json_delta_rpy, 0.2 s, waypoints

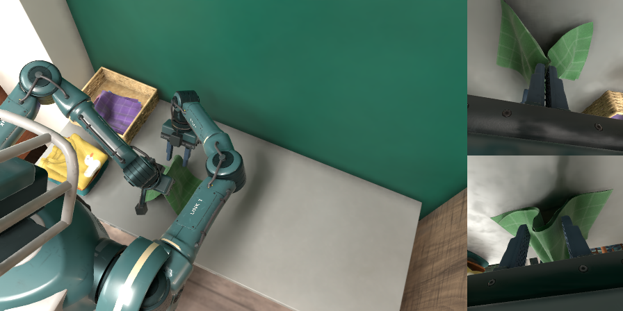R 462 -57 841, -45 -2 -89, 2 -100 1, 44. L 347 -65 881, 28 0 -96, 0 100 0, 4. Base. Camera -15 -396 1911, 46 15 -88, 39 -92 5

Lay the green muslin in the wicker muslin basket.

{"right": {"position": {"x": 0.1, "y": -0.1, "z": 0.1}, "grip": 0.29}, "left": {"grip": 0.05}}
